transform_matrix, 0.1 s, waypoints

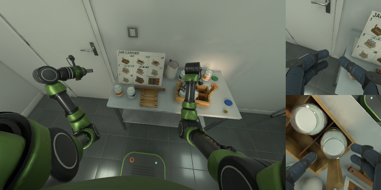R 647 -278 151, -1 1 -100, -71 71 1, 63, tips 0 -41 145, 12 40 146, -12 39 146. L 562 418 330, 74 20 -64, 26 -97 0, 18, tips 0 18 145, 12 -17 147, -12 -17 147. Base. Head 6 55. Camera 106 8 788, 56 6 -82, 10 -99 0
right matrix: -0.706 -0.708 -0.011 0.647 -0.708 0.706 0.007 -0.278 0.003 0.012 -1.000 0.151; gripper: 0.063; thumb: 0.000 -0.041 0.145; index: 0.012 0.040 0.146; middle: -0.012 0.039 0.146
left matrix: 0.621 0.258 0.740 0.562 0.168 -0.966 0.196 0.418 0.766 0.002 -0.643 0.330; gripper: 0.018; thumb: 0.000 0.018 0.145; index: 0.012 -0.017 0.147; middle: -0.012 -0.017 0.147
base: 0.000 0.000 0.000
head: 0.101 0.967

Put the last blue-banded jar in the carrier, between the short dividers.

right matrix: -0.706 -0.708 -0.010 0.650 -0.708 0.706 0.007 -0.275 0.002 0.012 -1.000 0.155; gripper: 0.065; thumb: 0.000 -0.042 0.145; index: 0.012 0.041 0.146; middle: -0.012 0.041 0.146
left matrix: 0.621 0.251 0.742 0.562 0.159 -0.968 0.193 0.418 0.767 -0.002 -0.641 0.331; gripper: 0.017
base: 0.000 -0.001 0.000
